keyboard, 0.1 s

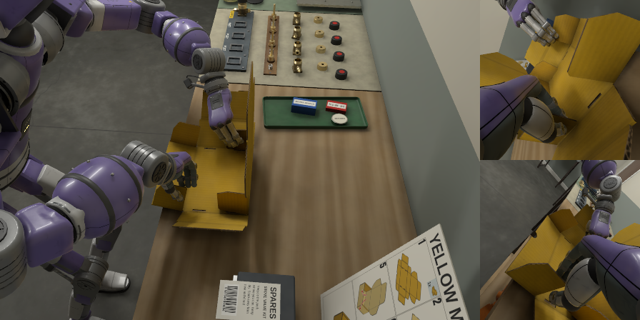R -129 744 637, 21 98 -1, 14 -2 99, 24, tips 14 28 124, 19 66 125, 4 67 125, -12 65 121. L -17 783 842, 43 89 -15, 8 13 99, 0, tips 12 -41 123, 21 -51 126, 3 -53 125, -13 -55 122. Base. Camera 813, 1 71 70, 100 -1 0

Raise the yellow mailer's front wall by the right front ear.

R> x1
